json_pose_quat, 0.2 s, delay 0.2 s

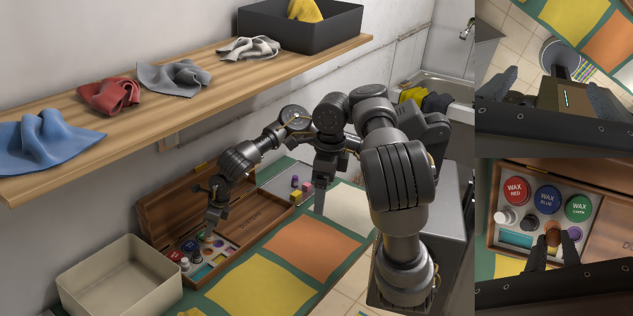R 641 -14 106, 25 2 -97, 10 -99 0, 23. L 274 157 454, 0 0 -100, 1 -100 0, 110. Base. Camera 188 1019 1060, 28 -81 -52, -94 -33 0
{"right": {"position": [0.641, -0.014, 0.106], "rotation": [0.004, -0.990, -0.051, -0.129], "gripper": 0.023}, "left": {"position": [0.274, 0.157, 0.454], "rotation": [0.002, 1.000, 0.003, 0.000], "gripper": 0.110}, "base": [0.000, 0.000, 0.000]}

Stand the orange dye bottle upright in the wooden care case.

{"right": {"position": [0.643, -0.006, 0.085], "rotation": [0.006, -0.990, -0.051, -0.131], "gripper": 0.017}, "left": {"position": [0.274, 0.156, 0.455]}}
